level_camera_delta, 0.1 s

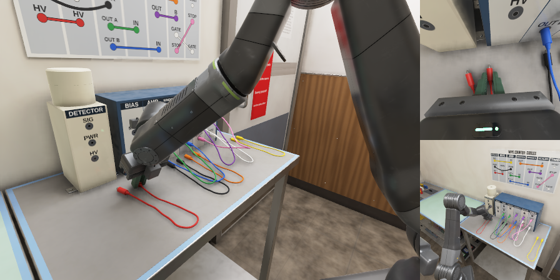R -187 330 514, -36 87 34, 69 0 73, 12. Base. Camera 345, 1 36 93, 100 -3 0

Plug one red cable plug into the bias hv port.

R500491500500500500488 B500500500
